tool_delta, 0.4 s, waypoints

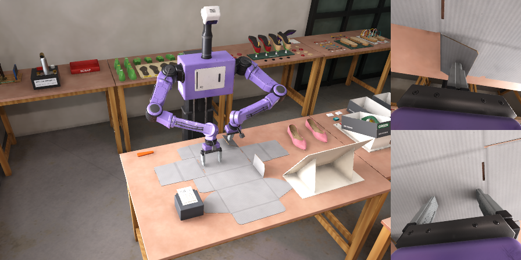R 111 1239 1501, 6 99 -16, -94 0 -35, 94. L 235 1208 1701, -11 95 30, -94 1 -35, 0. Base. Camera 1255, 1 56 83, 100 -1 0

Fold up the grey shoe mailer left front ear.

R498500513500500500501 L510509524499500500501 B500500500
